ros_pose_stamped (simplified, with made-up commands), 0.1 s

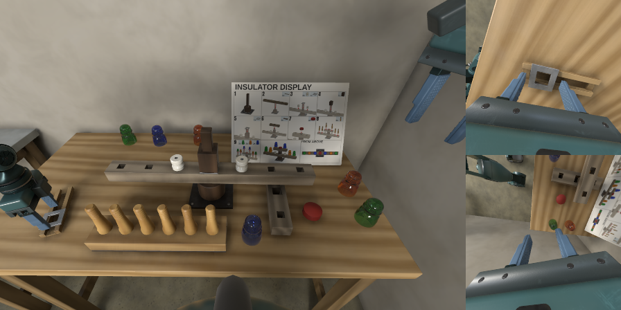R 372 -298 376, 1 1 -100, 94 35 1, 48. L 443 519 39, 0 -1 -100, 94 35 -1, 68. Base. Head 0 40. Camera 114 0 533, 76 0 -64, 0 -100 0
right_pose: {position: {x: 0.3721, y: -0.2977, z: 0.3759}, orientation: {x: 0.571, y: 0.821, z: 0.005, w: 0.003}}
right_gripper: {position: 0.0476}
left_pose: {position: {x: 0.4429, y: 0.5189, z: 0.0390}, orientation: {x: 0.571, y: 0.821, z: -0.006, w: 0.002}}
left_gripper: {position: 0.0675}
base: {forward: 0.0000, left: 0.0000, turn_left: 0.000}
head: {pan: 0.000, tilt: 0.700}

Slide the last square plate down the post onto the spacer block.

right_pose: {position: {x: 0.3720, y: -0.2977, z: 0.3762}, orientation: {x: 0.571, y: 0.821, z: 0.005, w: 0.003}}
left_pose: {position: {x: 0.4423, y: 0.5178, z: 0.0246}, orientation: {x: 0.571, y: 0.821, z: -0.006, w: 0.002}}
base: {forward: -0.0001, left: 0.0000, turn_left: 0.000}
head: {pan: 0.003, tilt: 0.702}
